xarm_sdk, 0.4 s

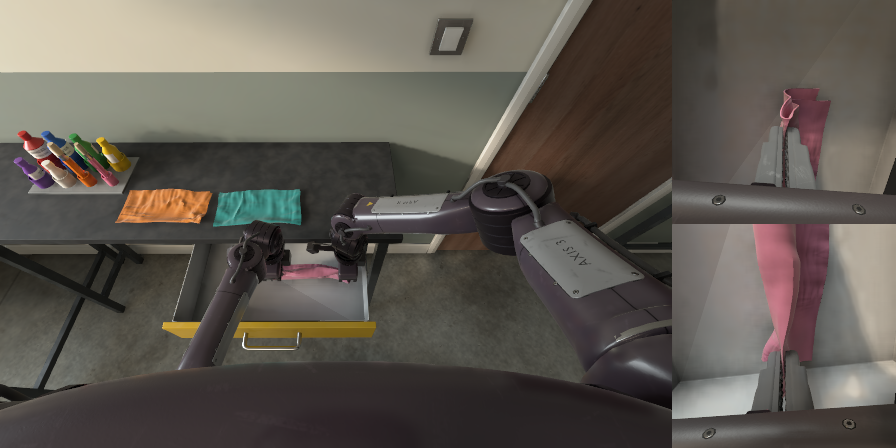R 459 -30 791, 4 0 -100, 100 0 4, 3. L 460 162 792, 4 0 -100, 100 0 4, 2. Base. Head 0 57. Camera 126 1 1568, 54 0 -84, 0 -100 0
right.set_servo_cartesian([458.5, -29.7, 790.8, 177.7, 0.1, 90.0])
right.set_gripper_position(20)
left.set_servo_cartesian([459.7, 161.7, 791.7, 177.7, -0.1, 89.9])
left.set_gripper_position(18)
base.move(0.0, 0.0, 0.0)
head.move(0.0, 57.4)

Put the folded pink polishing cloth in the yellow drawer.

right.set_servo_cartesian([432.3, -29.7, 773.7, 175.2, 0.1, 90.0])
right.set_gripper_position(9)
left.set_servo_cartesian([432.9, 161.4, 774.2, 175.0, 0.0, 90.0])
left.set_gripper_position(31)
base.move(-0.1, 0.0, 0.0)
head.move(0.1, 57.4)
